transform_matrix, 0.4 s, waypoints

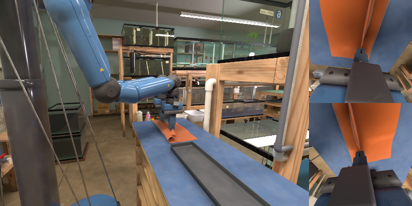R 498 -60 51, 1 0 -100, 100 -3 1, 2. L 503 101 50, 1 0 -100, -100 4 -1, 2. Base. Camera 209 -726 314, 28 94 -19, 96 -28 0
right matrix: 0.035 0.999 0.006 0.498 0.999 -0.035 -0.001 -0.060 0.000 0.006 -1.000 0.051; gripper: 0.002
left matrix: -0.035 -0.999 0.007 0.503 -0.999 0.035 0.004 0.101 -0.004 -0.007 -1.000 0.050; gripper: 0.002
base: 0.000 0.000 0.000

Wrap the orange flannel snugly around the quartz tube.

right matrix: 0.036 0.999 0.000 0.503 0.999 -0.036 0.001 -0.060 0.001 0.000 -1.000 0.044; gripper: 0.000
left matrix: -0.036 -0.999 0.000 0.508 -0.999 0.036 0.004 0.101 -0.004 0.000 -1.000 0.043; gripper: 0.000
